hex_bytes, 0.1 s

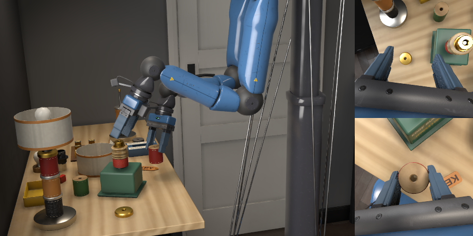R -103 547 1601, -26 90 -34, -80 0 60, 50. L -193 416 1382, -49 87 -7, 27 22 94, 72. Base. Camera 659, -1 26 96, 100 4 0

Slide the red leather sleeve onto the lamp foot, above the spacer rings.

7B38E875F7C07EC87B9068008008008008008003CD800800800
